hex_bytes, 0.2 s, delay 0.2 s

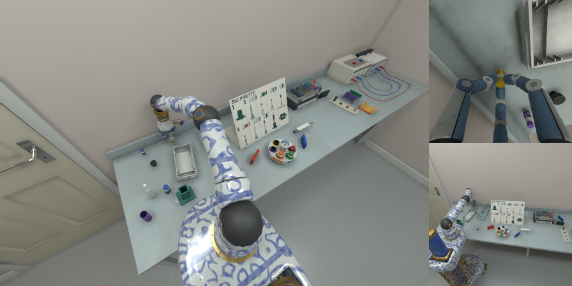R -263 738 632, 0 100 1, -48 1 -88, 13, tips 0 -14 146, 13 7 146, -12 7 146. Base. Camera 1597, 0 78 62, 100 0 0

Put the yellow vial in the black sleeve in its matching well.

8A27C26148017FB882FFF800800800800800800800800800800800800
